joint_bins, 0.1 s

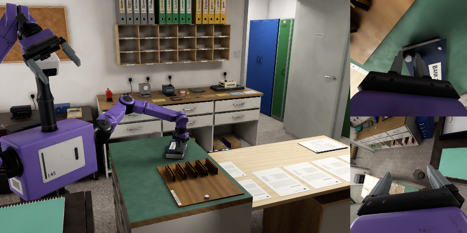R joints 149 24 107 64 42 141 14, 419 -128 676, 73 13 -67, -19 -90 -38, 94. L joints 59 120 96 83 84 85 -152, 198 734 56, 0 0 -100, -100 -3 0, 30. Torso joints 744. Base. Camera 1167 -564 782, -59 75 -30, 79 61 -1

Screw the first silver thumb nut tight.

128 128 128 128 128 128 128 255 129 128 127 128 127 128 172 82 128 128 128 128
